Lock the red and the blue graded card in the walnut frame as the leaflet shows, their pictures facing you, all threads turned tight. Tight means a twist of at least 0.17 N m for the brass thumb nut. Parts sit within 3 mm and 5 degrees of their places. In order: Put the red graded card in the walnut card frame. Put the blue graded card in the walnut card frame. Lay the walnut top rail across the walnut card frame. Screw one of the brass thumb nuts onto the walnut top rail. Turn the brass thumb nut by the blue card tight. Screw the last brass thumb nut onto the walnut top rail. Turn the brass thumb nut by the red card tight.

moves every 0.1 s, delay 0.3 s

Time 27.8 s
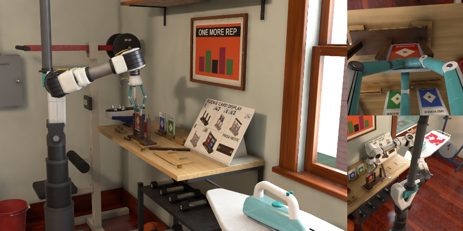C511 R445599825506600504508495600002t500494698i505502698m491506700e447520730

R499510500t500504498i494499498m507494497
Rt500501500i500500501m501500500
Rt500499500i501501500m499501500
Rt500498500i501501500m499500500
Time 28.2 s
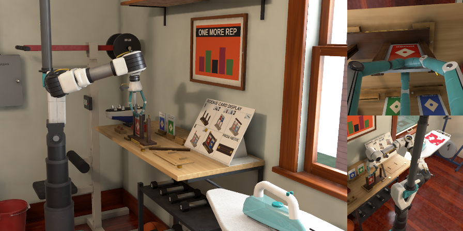C511 R445606825506600505508495600002t500494698i505502698m491506700e449523731

Ri502501499m498500499
Rt500497500i502502500m498501500
Rt500491500i509506500m494504499
R498499501t500487501i512508501m492505500
Rm494503500
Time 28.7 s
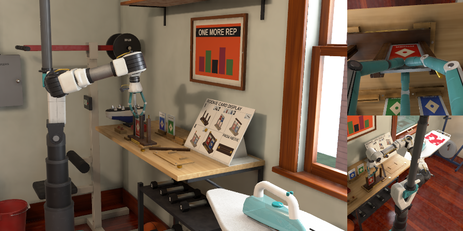C511 R445607825506600505508495600007t500491698i507503698m488507700e449524731

hold
R498497501t500497500i502502501m498501500
R498490501
R499481502i501501500
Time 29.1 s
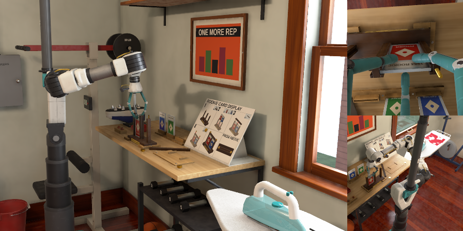C511 R445608825506600505508495600031t500479699i519510699m481511700e449524731

R501468504
R505459509499499500500
R514459520499499501500
R524466532498499502500e495489531
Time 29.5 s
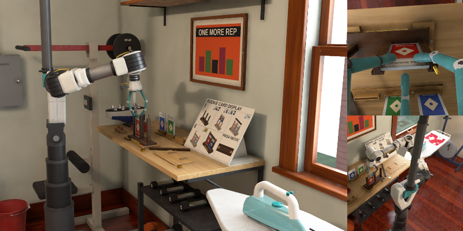C511 R445604825506600505508495600035t500476699i520512700m479512700e449523731

R533478543498499502500e496496542
R538489549498498502500e496503550
R540497551
R540501552499498501500
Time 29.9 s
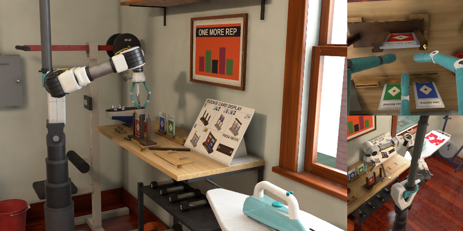C511 R450592831505600504507496600035t500476699i521512699m479512700e447519735

R540502551499498501500
R539503551499498501500
R537503547499498501500
R532504541
